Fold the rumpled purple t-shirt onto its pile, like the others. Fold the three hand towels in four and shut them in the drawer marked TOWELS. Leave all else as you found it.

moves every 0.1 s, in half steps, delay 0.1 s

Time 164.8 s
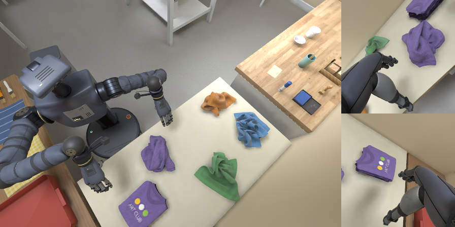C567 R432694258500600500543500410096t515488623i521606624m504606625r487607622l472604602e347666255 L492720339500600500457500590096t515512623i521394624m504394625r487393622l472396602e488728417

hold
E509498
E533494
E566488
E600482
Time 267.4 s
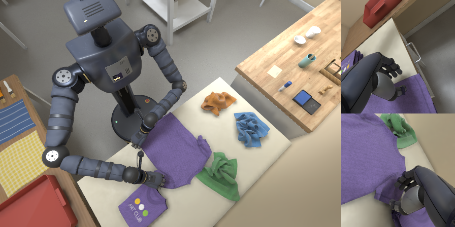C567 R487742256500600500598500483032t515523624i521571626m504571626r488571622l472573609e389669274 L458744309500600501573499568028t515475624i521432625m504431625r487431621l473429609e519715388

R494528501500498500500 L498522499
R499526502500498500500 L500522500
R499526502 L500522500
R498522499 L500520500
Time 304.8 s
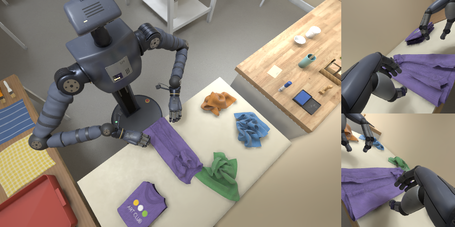C567 R468736311550586495583450475034t515523624i521572626m504571625r487572622l472574609e347696296 L506736344494586450492550586034t515478624i521429625m504428626r487428622l473426609e525711466

R465542575495516481500 L437540542481482498500
R468544567494516485500e463554612 L443544541485484496500
R476542555493514489500 L454544534490488497500
R483534540494508492500 L467536525491492498500
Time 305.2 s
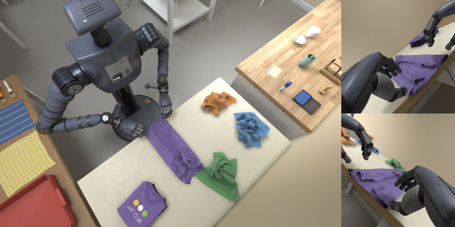C567 R461744326560579485572439468034t515523624i521572626m504571625r487572622l472574609e338711320 L493744352503579439483561577034t515478624i521429625m504428626r487428622l473426609e492720479

R490526525497504495500 L479524516494494498500
R496514512 L489512507
hold
R501500498500500500500
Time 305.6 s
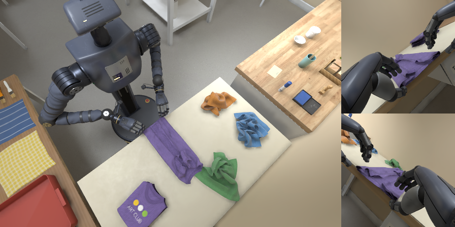C567 R459748331562576482569436467034t515523624i521572626m504571625r487572622l472574609e334714332 L489748355506576436481564574034t515478624i521429625m504428626r487428622l473426609e476718483

hold
hold
R503504500 L501504498
R505508497 L502510494
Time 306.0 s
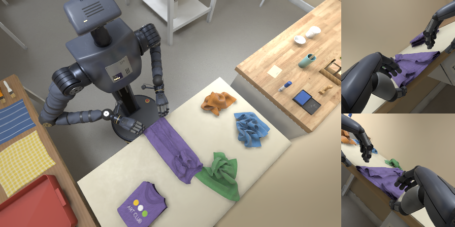C567 R460748330562576482569436467034t515523624i521572626m504571625r487572622l472574609e334715332 L489748354506577436481564575034t515478624i521429625m504428626r487428622l473426609e476719483

R509512495 L503514490499500502500
R511516493 L504516488
R511518493 L504516488
R511518493500502500500 L506518489
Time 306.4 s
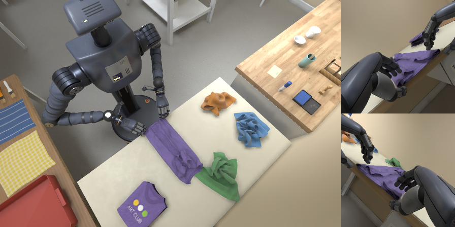C567 R462751329562576482569436467034t515523624i521572626m504571625r487572622l472574609e336716333 L490751352506576436481564574034t515478624i521429625m504428626r487428622l473426609e477720481

R511516493 L506518489
R509516492 L504516488
R508512494 L502512491
R507508495 L501510496
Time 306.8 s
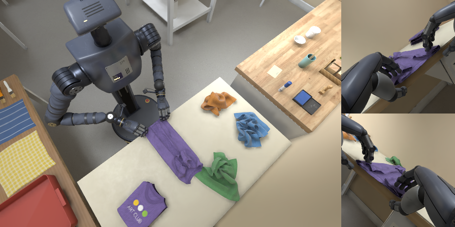C567 R464755328562576481569436466034t515523624i521572626m504571625r487572622l472574609e338719334 L491755350506576435481564574034t515478624i521429625m504428626r487428622l473426609e477723478

L501504498
hold
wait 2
R500502500 L500502500
R500504500
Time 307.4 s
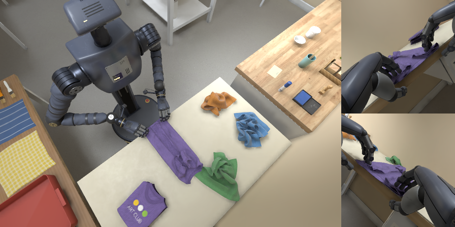C567 R464756327562576481569436466034t515523624i521572626m504571625r487572622l472574609e339719334 L491756350506576435481564574034t515478624i521429625m504428626r487428622l473426609e477723477

R500504500 L500504500
R499504502 L500504500
R499504502 L500504500
R500504500 L500504500
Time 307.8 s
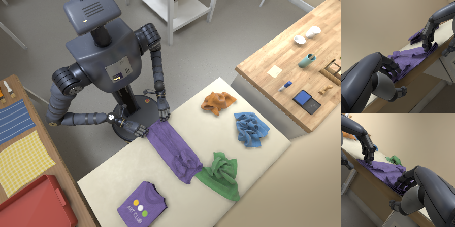C567 R464756327562576481569436466034t515523624i521572626m504572625r487572622l472574609e339720335 L491756350506576435481564574034t515478624i521428625m504428626r487428622l473426609e477723477

R500504500 L500504500m500501499
R500506500 L500504500
Li500501500
hold
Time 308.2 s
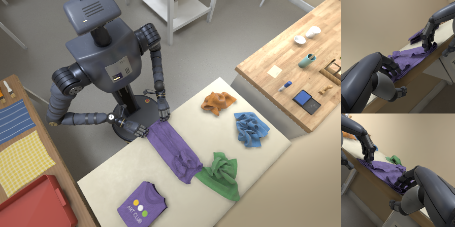C567 R464757327562576481568435466035t515523624i521572626m504573625r487572622l472574609e339720335 L491757350506576435481565574035t515478624i521428625m504428625r487428622l473426609e477723477

Ri500499499m500498500
hold
Rt500503500i499496500m500497501r500497500l500497500 Lt500497500i500503500m500503500r500503500l500503500
R500502500t500505500i500496500m500495500r500495500l500494500 L500502500t500495500i500505500m500505500r500505500l500506500
R499502502i500496500r500495500 L499500502t500495500i500506500r500505500
R497502503t500504500i500495500m500494500r500495500l501495500 L497500503t500495500i500506500m500505500r500505500l500505500
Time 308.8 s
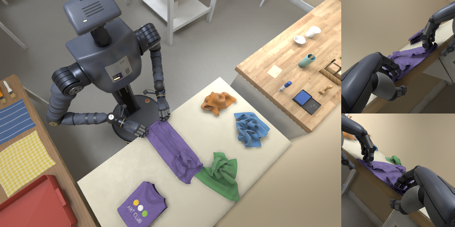C567 R464757327563576481568435466030t515526624i521570625m504572626r487569622l472570609e339720335 L491756350506576435481565574030t515475624i521430626m504429626r487432622l472430609e477723477

R497500503t500504500i500495500m500499500r500495500l501495500 L497502503t500495500i500507500m500506500r500505500l500505500
R497500503i500495500r500495500l500495500 L497502503t500496500i500508500m500506500r500505500
R497502503t500504500i500494500r500494500l500496500 L497500503t500496500i500509499m500507499r500505500l500504500
R499500504i500493499r500494500l500496500 L496502505t500496500i500510499m500507499r500505500l500504500
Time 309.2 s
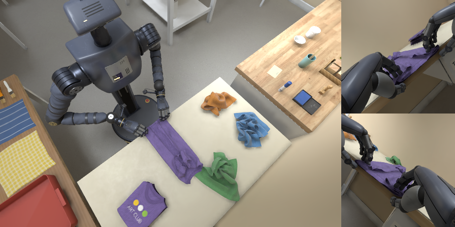C567 R464756328562576481568435466023t515531624i521567626m504571626r487563622l472563609e339719336 L491755350506576435481565574019t515469624i521436627m504434626r487439622l472436609e476723478

R496500505t500504500i500492499r500493499l500496500 L496502505t500496500i500504499m500507499r500505500l500504500
R496500505t499504500i500492499r501493499l500496500 Lt500495500m500507499r500505500l500504500
R497502503t499504500r501493499l500496500 L499504504t500495500m500507499r500505500l500504500
R497502503t500504500i500493500r501493499l500496500 L498504506t500495500m500502499r500506500l500504500
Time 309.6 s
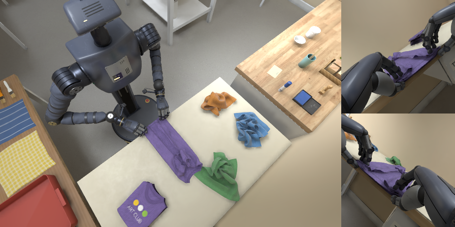C567 R463755329562576481568435466016t515534624i521561626m504571626r487559622l472558609e338719336 L490755351506576435481565574011t515464625i521438626m504438626r487444622l472441609e476722478

R497504503t500505500i500493500r500498499l500496500 Lt500495500r500506499l500505500
R497504503t500505500i499492499l500495500 L499506502502500501500t500495500l500505500
Rt500505500i499490499l500495500 L499506502t500494499r501503498l501505500
R500506500t500506500i499495499l501495500 Lt499494499l501505500
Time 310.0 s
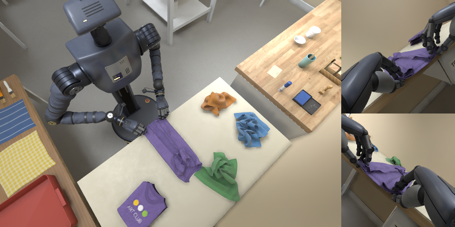C567 R463755329562576481568435467010t515539625i521557627m504571626r487557622l472553609e338719336 L490755351506576435481565574005t516459625i521439626m504438626r486445623l472447609e475722479

Rt500507500
R500504500t500507499 Lr500502499
Rt501507497i500491497m500497499l500506500 Lt501490495i499508497m500505498r500501499l500493500
Rt502523491i499482494m500491498r501497499l500505500 Lt503477489i499516495m500509497r501502499
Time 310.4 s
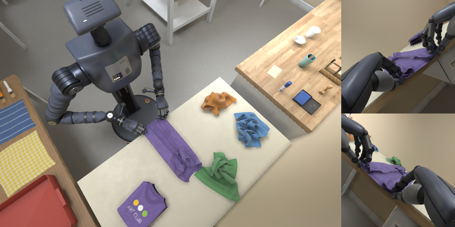C567 R463755330562576481568435466008t515541626i521557627m504571626r487558622l473549609e338719336 L490755351506576435481565574003t515456625i521438626m504438626r487445622l473451609e475722479

Rt504535483i498475490m501488497r501495498 Lt505467480i499522491m501512495r501504498
Rt505539479i496473488m501489496 Lr501505498
hold
Ri497473488
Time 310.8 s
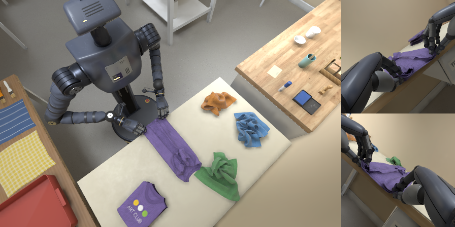C567 R463755330562576481568435467000t513544625i522555627m504564624r488556621l473554609e338719336 L490755351506576435481565574000t516454623i523439626m505439626r488447621l473444609e475722479

Rm500494498
hold
Rt508535481
R502496494503500505500 L504498498506502505500
R505486491510498510500 L505490497514504509500
R509476489516494515500 L508478491518504512500
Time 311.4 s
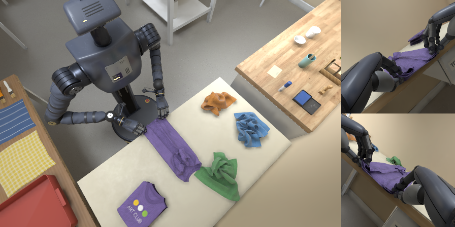C567 R463755330562577482569436466000t511546624i522554627m504564624r488554620l473554609e338719335 L490754351504577436481564575000t516454623i523439626m505439625r488448621l473444609e477722479

R510466488519492518500r500499500 L511466486521506515500t504469482
R511460483519492521500 L514460483523508516500r500499500
R515458481519494521500r500499500 L517458483524508515500
R518458478519494518500r500499500 L518458481523506513500
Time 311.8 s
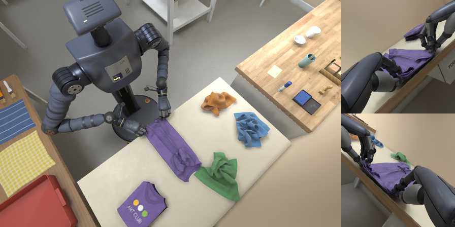C567 R465748327552585495578450462000t509548623i522552626m504566625r488553620l473554609e343714317 L491748349493585448479549584000t516454623i523439626m505439625r488450620l473444609e495722474

R518460478517494517500 L519460477520506514500r500501500
R517462476517494517500r500499500 L520460475518506512500r500501500
R519462474517494517500 L522460474518506512500
R523464472517494517500r500499500 L523462472520506514500r500499500
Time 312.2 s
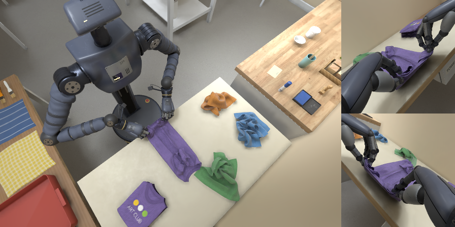C567 R468740323540591508585466460000t508549623i522551626m504566625r488552620l473554609e351707302 L495740345483591463478533592000t516454623i523439626m505439625r488450620l473444609e513722463

R524464471517496517500 L524466471519506515500
R524466471515496513500r500499500 L524466471515504513500
R522468469512498510500 L524466471512502510500r500501500
R522468469512498510500r500499500 L525468469511502509500r500501500
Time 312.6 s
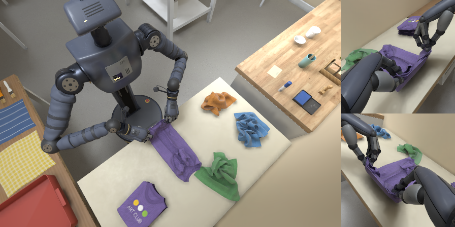C567 R473732317529593521590481461000t508549623i522551626m504566625r488551620l473554609e360701292 L499733339472593476479519596000t516454623i523439626m505440625r488449620l473444609e525720448

R525468469512498510500 L527470467511502509500
R527472467511498509500r500499500 L528472469511502509500
R527476467511500509500 L528474469511502509500r500499500
R524476471511500509500r500499500 L525476469511502509500
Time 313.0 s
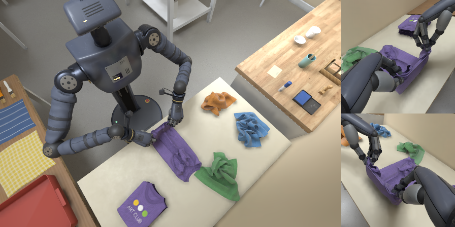C567 R478726311522593529592491461000t508549623i522551626m504566625r488550620l473554609e367696287 L505726333466593484480509598000t516454623i523439626m505440625r488450620l473444609e531718436

R523478472509498508500 L523480472509500508500
R519484477506498505500 L519484477508500506500r500501500
R514490483505500504500 L514490483506500502500r500501500
R508494491503500503500r500501500 L508494491
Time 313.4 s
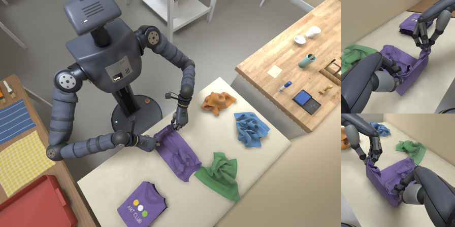C567 R483721305516592536592499461000t508549623i521550626m504566625r488549620l473554609e374693283 L509722327460591491480501598000t516454623i523439626m505440625r488449620l473444609e535715426

L503498497500500500500
Lr500499500
Rr500499500
hold
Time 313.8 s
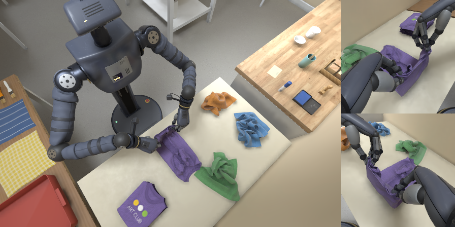C567 R484721304515591537592500461000t508549623i521550626m504566625r488549620l473554609e375693283 L510721326460591493480499598000t516454623i523439626m505440625r488449620l473444609e535714424

Lr500501500
Rr500501500 Lr500501500 B503500500
B513500500
B529500500
Rr500499500 Lr500499500 B542500500
